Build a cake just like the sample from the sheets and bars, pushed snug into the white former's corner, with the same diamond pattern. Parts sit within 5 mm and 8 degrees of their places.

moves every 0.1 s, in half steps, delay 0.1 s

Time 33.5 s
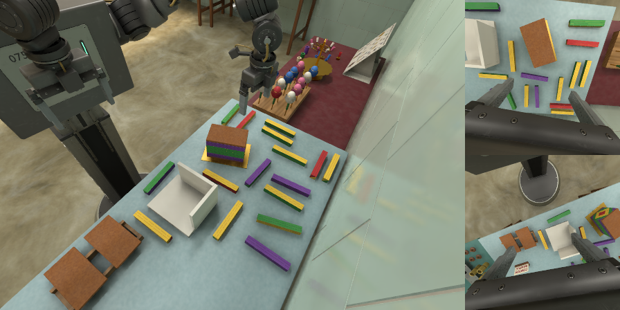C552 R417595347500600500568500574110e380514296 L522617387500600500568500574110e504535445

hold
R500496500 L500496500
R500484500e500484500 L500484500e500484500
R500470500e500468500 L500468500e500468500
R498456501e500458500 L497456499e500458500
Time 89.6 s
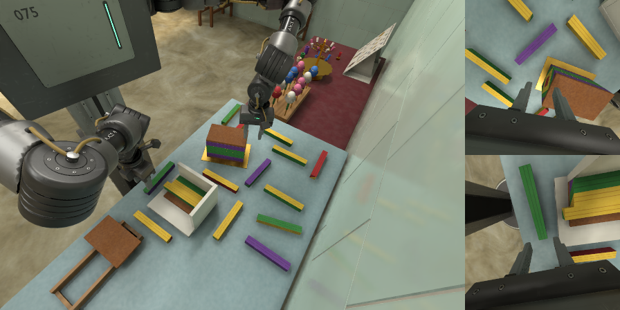C552 R431673345500600500587500450042e438578290 L528656388499600500400499498041e549554432

L621522553501418499500
L621524553500424500500e489506545
L618530550499432499500e493506527
L611538549500442497500
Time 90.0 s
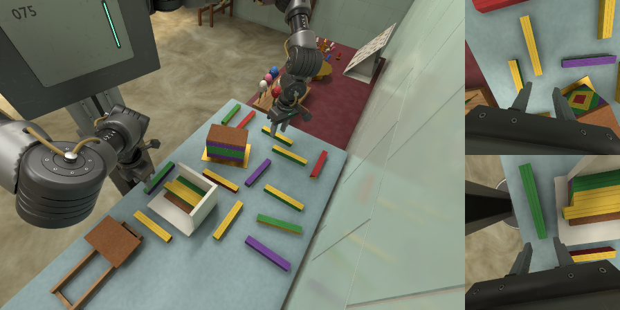C552 R431672345500600500587500450042e438578290 L553661399499600500418499443041e547556448

L597546544500452497500
L564546526500470497500
L531544511501486499500
L510526501
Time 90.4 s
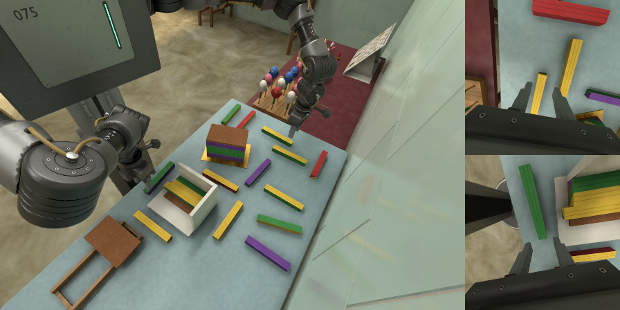C552 R431673345500600500587500450042e438578290 L571670407500600500439500421041e547560448

L501510499
hold
hold
R500500500
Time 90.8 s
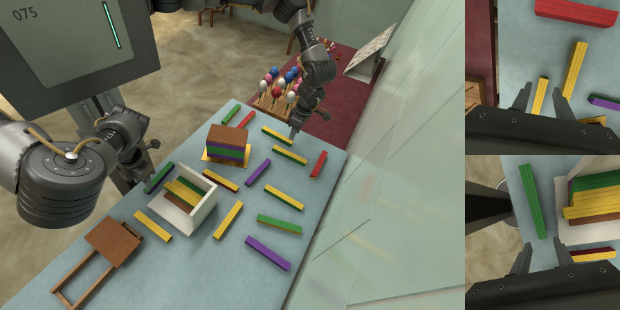C552 R431673345500600500587500450042e438578290 L572673407500600500440500420041e547563446

hold
L497500497
hold
hold
hold
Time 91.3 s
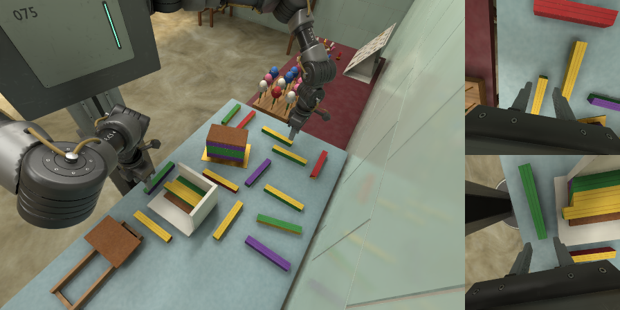C552 R431673345500600500587500450042e438578290 L572673407500600500439500420041e547563446

R500526500
R500550500
R500552500
R499542499e474544495 L499498499
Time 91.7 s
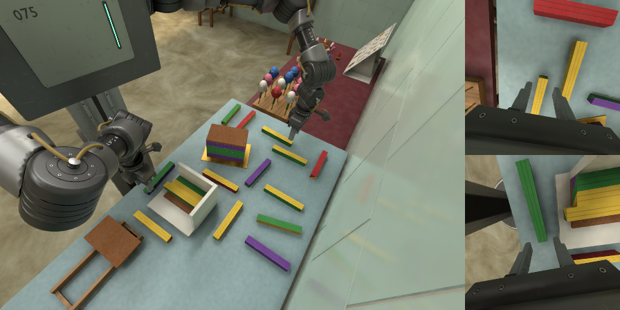C552 R431678345500600500587500450042e436583290 L571673407500600500439500420041e547563446

R500530500e473540491
R499520501500500500473e480530492
Re491516497
hold
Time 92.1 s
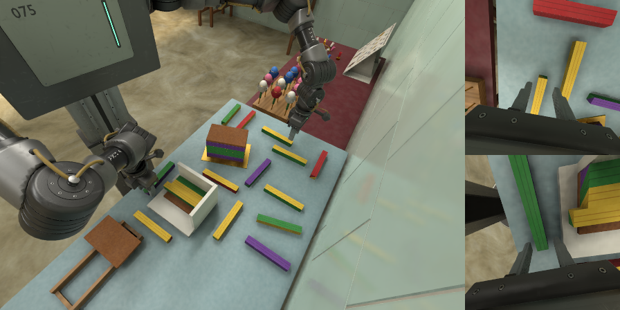C552 R431685345500600500587500450042e431591289 L571673407500600500439500420041e547562446

hold
hold
R499500499
R499496499
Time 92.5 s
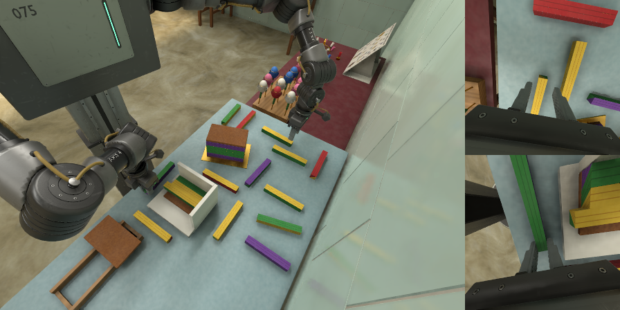C552 R431685345500600500587500450018e431591289 L571673407500600500439500420041e547562446

R499480499
R500458500
R501428501
R501400501501508499500e540406505
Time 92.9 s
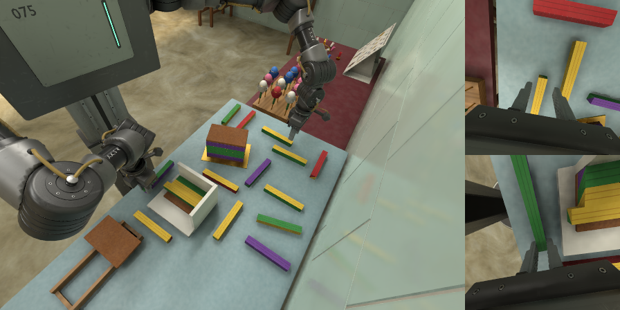C552 R431681345500600500587500450018e433588289 L571673407500600500439500420041e547562446

R501382501500536500500e547376509
R503382500500566500500e537372511
R504388501500586500500e530362518
R508404500501594501500e516378512
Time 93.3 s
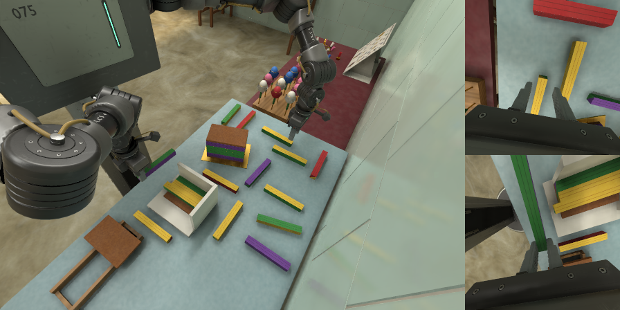C552 R431658345501600500572499431018e441566290 L571673407500600500439500420041e547562446

R523448500500594503500
R540498499501594501500
R537546497501596501500
R525578494500592500500
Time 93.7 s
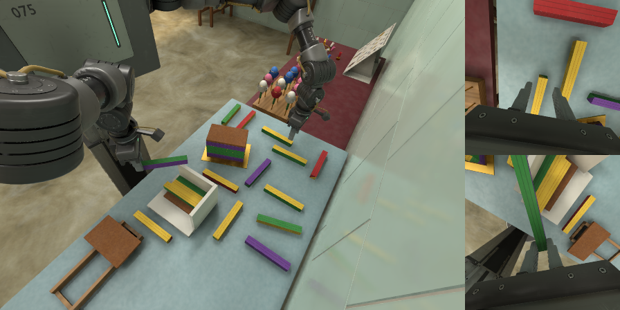C552 R436646345500600500512500401018e442550291 L571673407500600500439500420041e547562446

R507594496500582500500e486602495
R494594500499570499500e483602495
R494576503499546499500e486576500
R503548503500520497500e492544506
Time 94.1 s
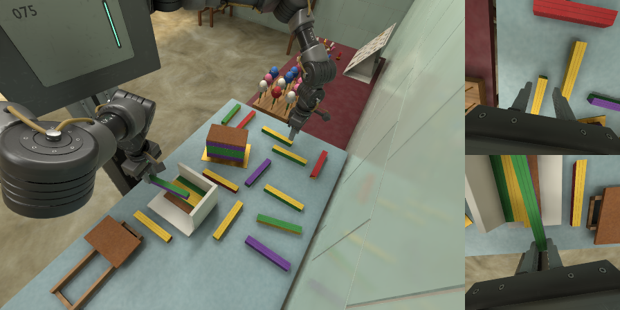C552 R439665344499600500452500412018e440569290 L571673407500600500439500420041e547562446

R506524503501506499500e496518501
R503508503500502500500e500506503
L500500500
hold
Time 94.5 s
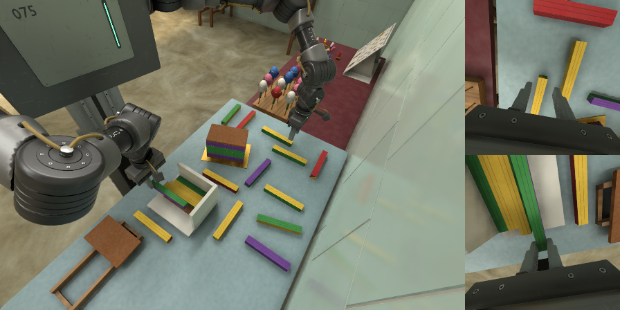C552 R439671345500600500443500418018e439575290 L571673407500600500439500420041e547562446

hold
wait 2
R499500499
hold
hold
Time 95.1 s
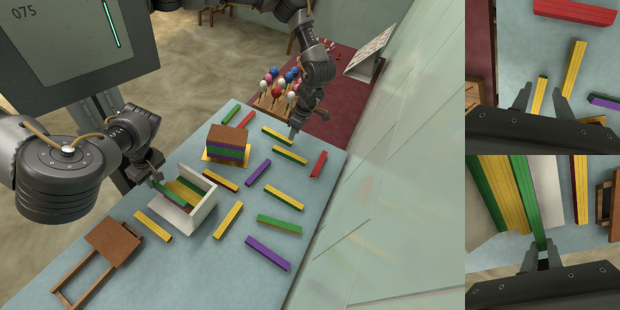C552 R439671345500600500444500417018e439575290 L571673407500600500439500420041e547562446

hold
R501512501
R506526503
R507530504
R506526503
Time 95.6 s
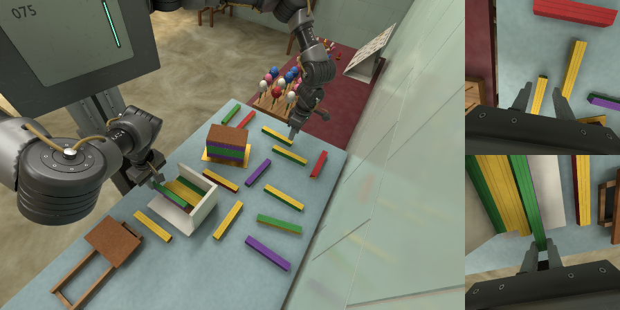C552 R440674345500600500444500417018e438578291 L571673407500600500439500420041e547562446

R506518503
R506510500e490520496
R513504496e487520490
R517502491e487516488 L500504500
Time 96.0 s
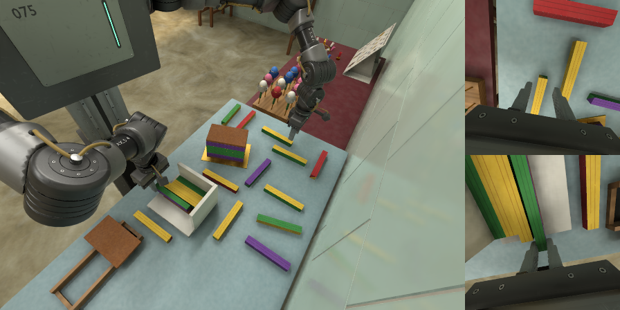C552 R441678346500600500444500417018e437582291 L571673407500600500439500420041e547562446

R521500487e493504490 L499524499
R521500487e498494493 L499546499
R515500490 L500550500
L500544500
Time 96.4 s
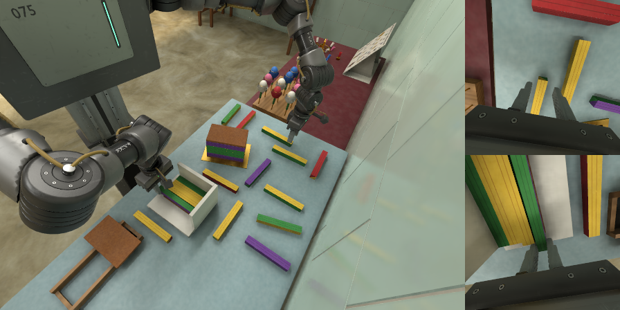C552 R444679344500600500444500417018e435583289 L571676407500600500440500420041e547565444

L500530500
R496500501500500497518 L497518500499500499474
hold
R496500501500500500500
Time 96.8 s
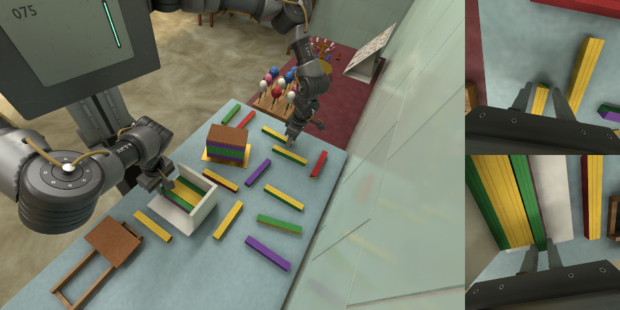C552 R446679343500600500444500417022e435583289 L571685407500600500439500420041e547570441

hold
hold
hold
R499500501 L500498500
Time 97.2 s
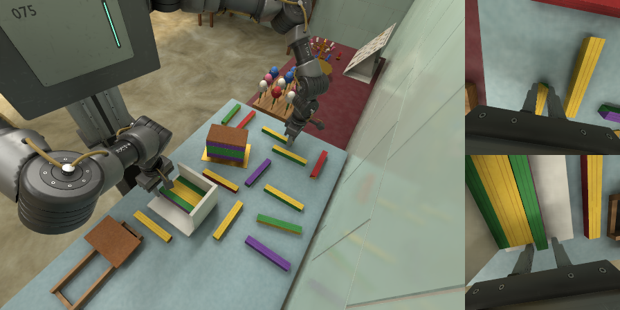C552 R445679343500600500444500417036e435583289 L571685407500600500440500420018e547570441

R486500509 L500478500
R473500519 L500452500
R476498522 L496418499
R485498521 L491390497
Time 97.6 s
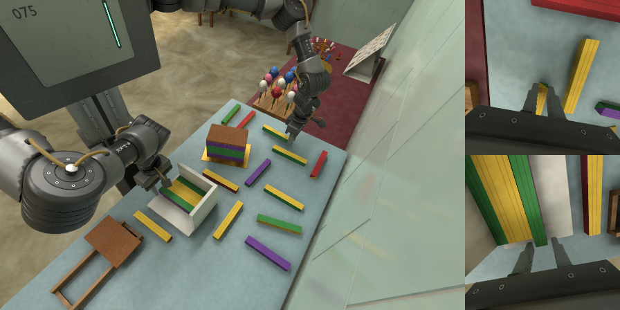C552 R443679345500600500444500417036e436584290 L571680407500600500440500420018e547567444

R502500524 L481376490
R516500524 L467376485
R526500508 L446388476501504501500e493448527
R528500491 L424404466501514501500e496458510
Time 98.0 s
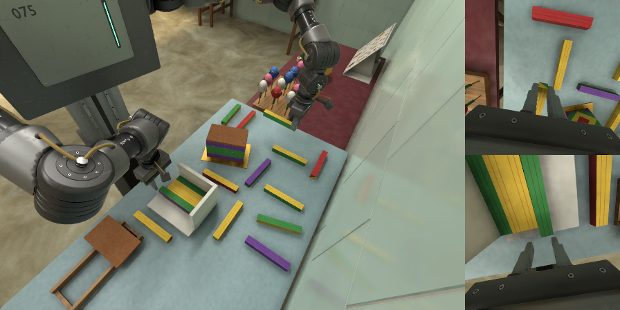C552 R443679350500600500444500417036e438585295 L567656405501600499439500420018e546555453

R525500483 L403434454501538501500e503470491
R519500483 L387466447501562501500e509482467
R513498490 L379490444503580503500
R507498496 L382504447501590501500
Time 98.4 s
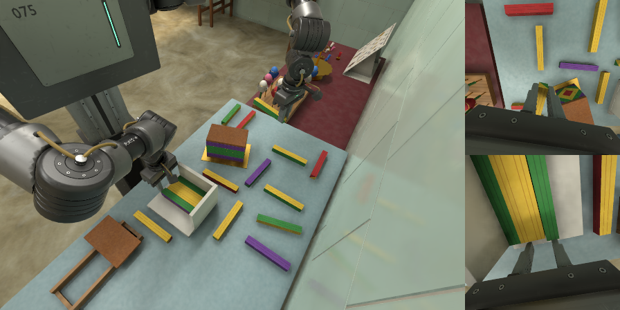C552 R448679347500600500444500417036e438584294 L548641397501600499421501439018e546548452

R500500500 L389510448500596503500
R494494503 L393510452500598503500e514502408
R492472503 L399508455501598501500e511498397
R487446496 L400506457501598501500
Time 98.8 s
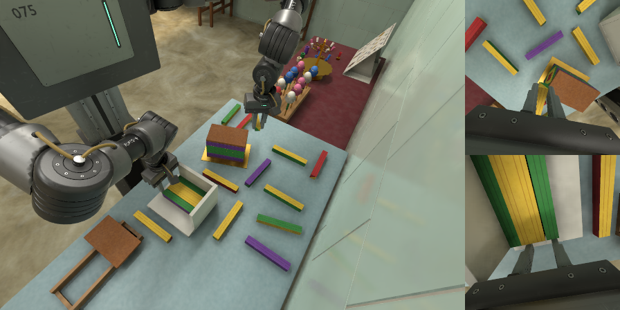C552 R448678347500600500444500417036e438583293 L525643386501600499400501502018e549548436

R473424471 L402506455501596501500
R455416443500500500506e492408442 L406506456500594500500
R445430413e470406421 L404506455500596500500e474508366
R439452394e439436402 L403506456501596501500e463494356
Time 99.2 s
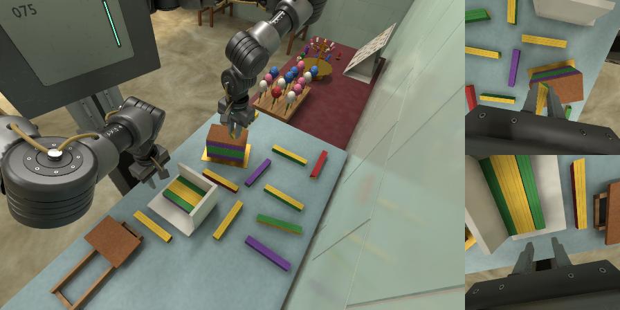C552 R443664342501600500444500417036e437570286 L504644377501600500426501568018e548550410

R436470385e413460391 L399506455501596501500e448498352
R436482382e395472393 L397506454500594500500e431512356
R437486381e379474397 L389508451500594500500e412510352
R438488382e367474408 L386510448500592500500e393496358
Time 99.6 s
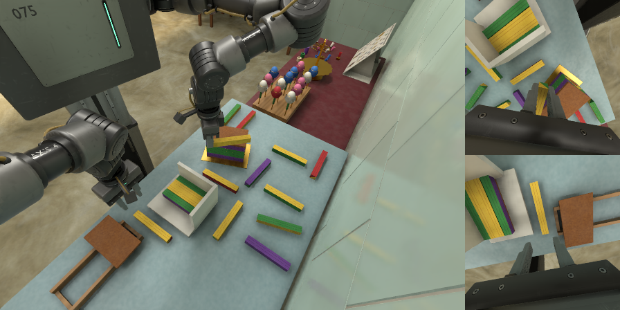C552 R430656318501600500444501417042e420560265 L483646368500600500489500599018e537551379

R438486382e356472419 L383518448500586500500e384512369
R439486385 L390532452500570500500e388538400
R441488391 L412558465500544500500e413564432
R449490400 L443578478500520500500e448580467
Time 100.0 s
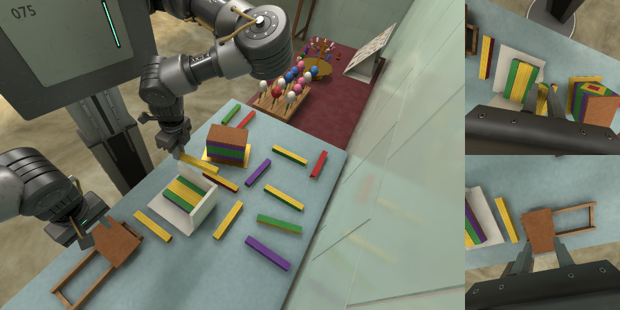C552 R418654296501600500444500417042e390554248 L462649359500600500544500590018e513555352

R463490426 L480574495e482572496
R479492452 L506554506499500501500
R490496479 L513530507
R498498493
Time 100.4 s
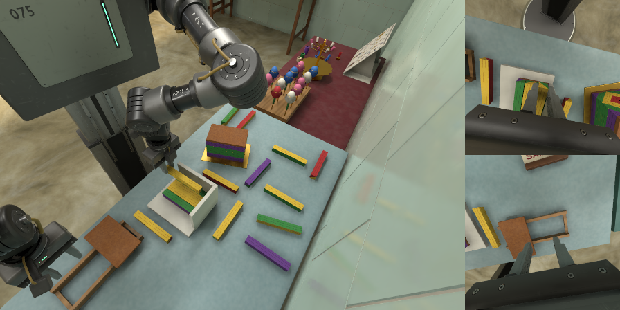C552 R407652277501600500444501417042e367551243 L452665355500600500557499582018e506569349

L501500501
hold
L500502500
L504514501
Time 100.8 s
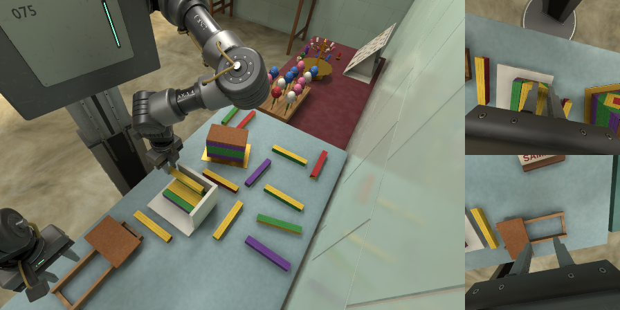C552 R407651276500600500444500417042e366550243 L453666356500600500556500583018e507570349

L507526504
L509528503
L507526504
L504520504
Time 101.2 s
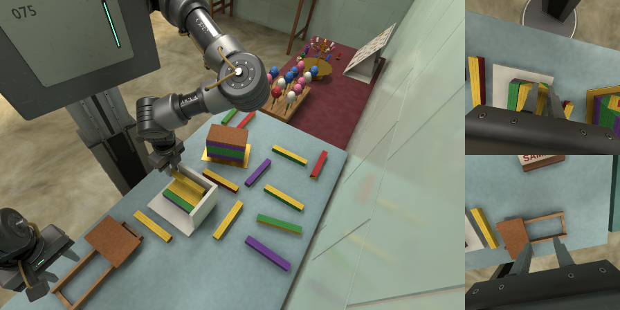C552 R407651276500600500444500417042e366550243 L454670356500600500556500583018e508574351

L501512504500500500513
hold
hold
hold
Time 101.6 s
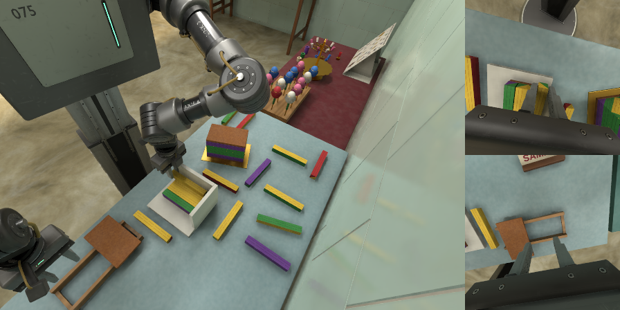C552 R407651276500600500444500417042e366550243 L454673357500600500556500583029e509577353

hold
L496492504
L492480506
L490458507
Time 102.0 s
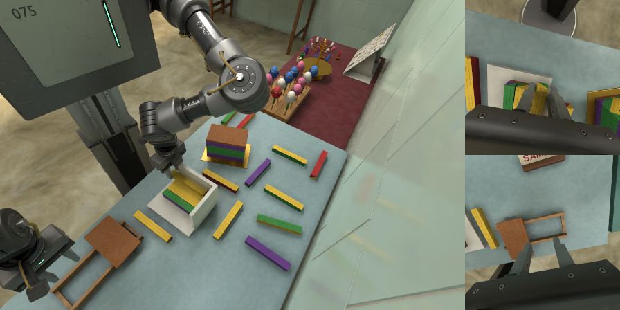C552 R407651276500600500444500417042e366550243 L454672357500600500556500583031e509577352

L494436509
L510410513
L533398521500498500500
L570416528500492500500e564406543
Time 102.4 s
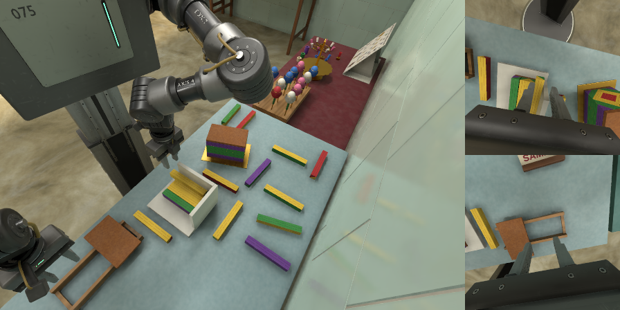C552 R407651276500600500444500417042e366550243 L454657359500600500556500583031e508566349

L602448535501486499500
L622480537500478497500
L628502534499470499507
L629512533497464497500
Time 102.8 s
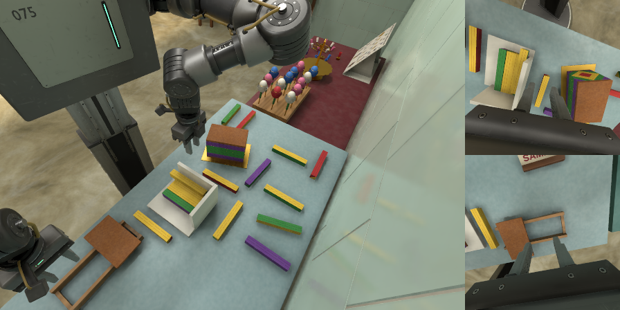C552 R407651276501600500444500417042e366551243 L476647366501600499545500589031e526551364

L626516533497460497500e581496656
L625516532497458497500
L626516530497454497500
L628518532496452496500
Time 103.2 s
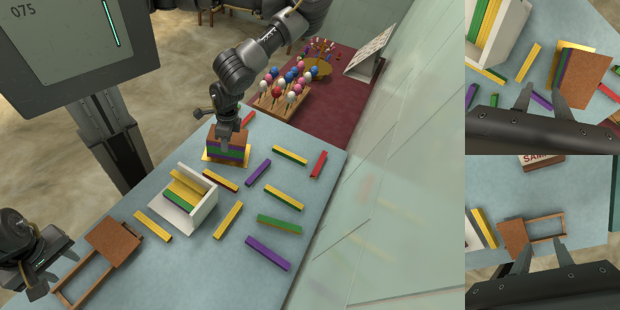C552 R407651276500600500444500417042e367550243 L503651372503600498517502599038e545551397

L629516530496450496500
L628516532494448497500
L626516530494448497500e499502591
L626516530494450497500e498502574
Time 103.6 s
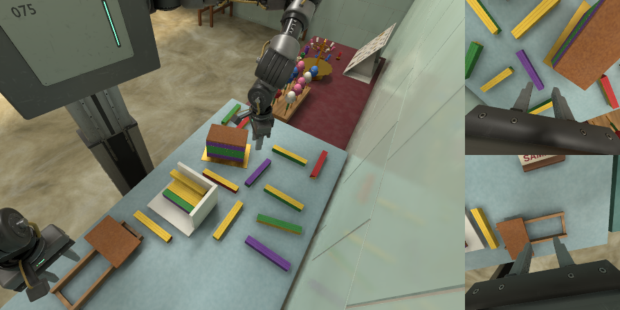C552 R407651276500600500444500417042e366550243 L531654379505600496480505598038e550552425

L628514529494450497500e494506558
R500500500 L626516530494450497500e495508543
L626516530494452497500e496508527
L626516530493456499500e497510514
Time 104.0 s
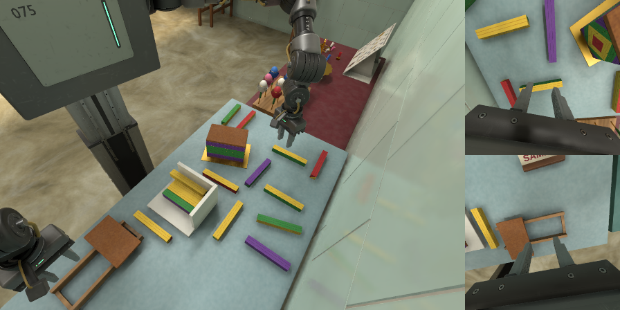C552 R407651276501600500444500417042e366550243 L558658385508600495446509583038e549553438

L626516530493458499500
L626518530494462497500
L624524527494468497500
L618532525496474499500
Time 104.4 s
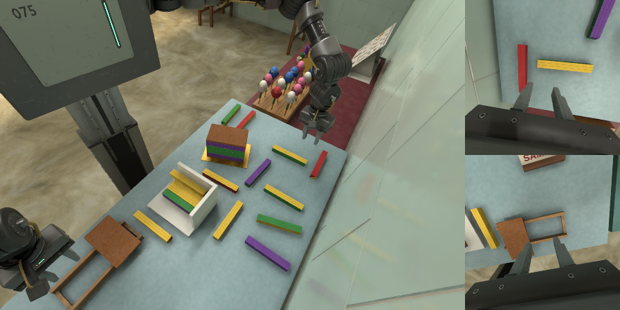C552 R407651276500600500444500417042e367550243 L585662391510599493424512563038e549556438

L601542519497482497500
L568546510499490499500
L534542502
L511526497
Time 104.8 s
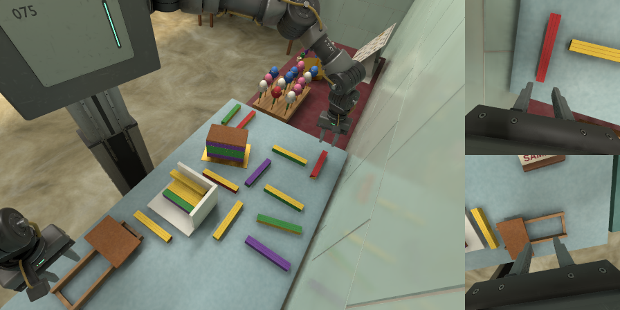C552 R407651276500600500444500417042e367550243 L604670395511599492417513554038e548566426

hold
hold
hold
L503526497
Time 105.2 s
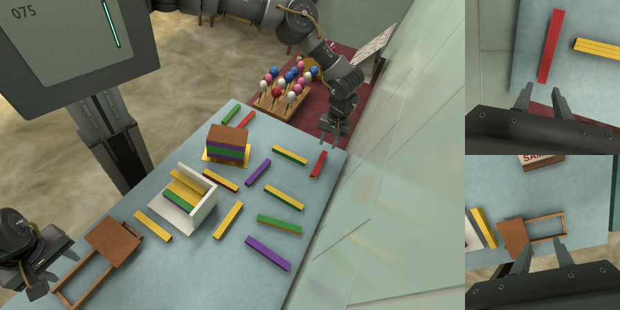C552 R407651276500600500444500417042e367550243 L604672395511599492417514554038e548570423

L506550494
L504556493
L506544494
L503530497
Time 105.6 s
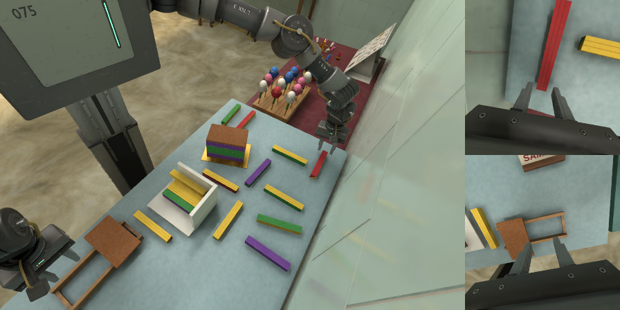C552 R407651276500600500444500417042e366550243 L605681394511599492417513554038e545578417

L501518499500500497477
hold
L500502500
hold
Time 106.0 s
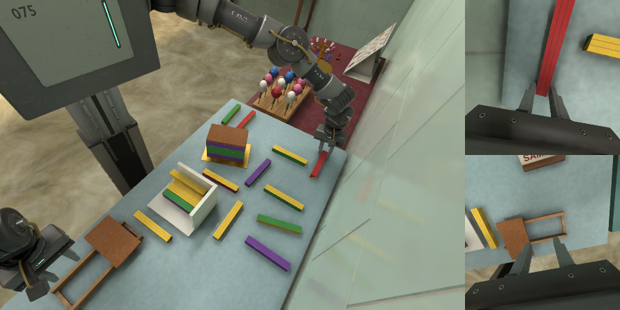C552 R407651276500600500444500417042e367550243 L606685393512599492417514554023e543583413

hold
hold
L499498499
L492482500500498500500
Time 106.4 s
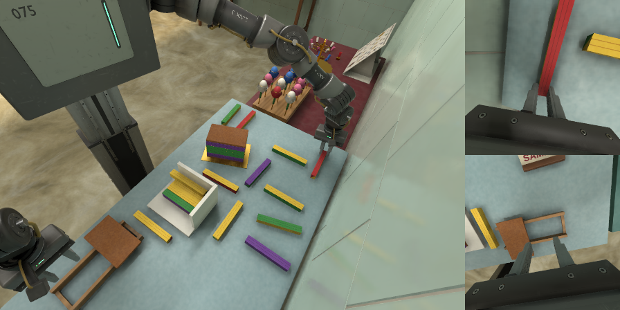C552 R407651276500600500444500417042e367550243 L606685393512599492417514554017e543583413

L479462499499496501500
L449450492500492503500
L419444483500486503500e514442589
L399448475497482503500e507458585
